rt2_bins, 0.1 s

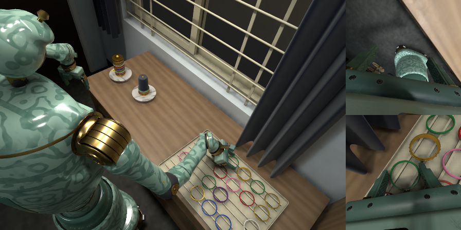R 447 -605 29, 22 -70 -68, -96 -30 0, 66. L 423 279 165, 1 0 -100, 17 -98 0, 110. Base. Camera -132 -501 980, 58 23 -78, 42 -90 5

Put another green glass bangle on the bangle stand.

0 127 128 129 128 128 128 111 128 128 128 128 128 128 0 128 128 128
